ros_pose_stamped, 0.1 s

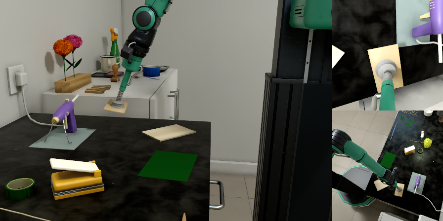R 11 -582 63, -3 -35 -94, 2 -94 35, 0. Camera 955 -309 313, -96 -12 -25, -13 99 1
pose: {position: {x: 0.0106, y: -0.5820, z: 0.0627}, orientation: {x: 0.984, y: 0.009, z: -0.018, w: 0.177}}
gripper: {position: 0.0000}

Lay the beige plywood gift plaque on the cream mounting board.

pose: {position: {x: 0.0105, y: -0.5788, z: 0.0626}, orientation: {x: 0.983, y: 0.009, z: -0.017, w: 0.182}}
